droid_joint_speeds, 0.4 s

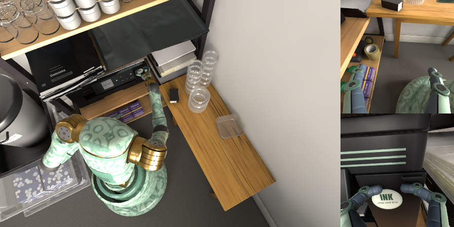R joints 48 -3 -29 76 54 -24 48, 593 100 160, 70 71 -11, 71 -70 0, 22, tips 0 -24 84, 0 9 84. L joints -28 28 -7 144 36 -41 61, 273 87 82, 58 -58 -58, -71 -71 0, 83, tips 0 50 96, 0 -49 97. Torso joints 45. Camera 17 -274 1131, 34 12 -93, 32 -95 0

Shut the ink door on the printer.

[0.09, -0.02, -0.05, -0.16, 0.16, 0.09, -0.11, 1.00, 0.000, 0.063, -0.032, 0.000, -0.063, -0.056, 0.01, 0.00, 0.00, 0.00, 0.00, 0.00, 0.00, 0.00, 0.000, 0.000, 0.000, 0.000, 0.000, 0.000, 0.000]
